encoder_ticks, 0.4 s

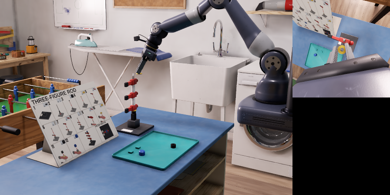R joints -5 48 64 20 46 139, 691 114 1056, 37 28 -89, 58 -82 -1, 26. Torso joints 588. Base. Camera -308 1640 1407, 51 -82 -26, -85 -53 0
1987,2593,2779,2274,2567,3631,26,588,0,0,2048

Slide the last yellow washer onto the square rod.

1988,2597,2761,2249,2569,3660,19,588,0,0,2048
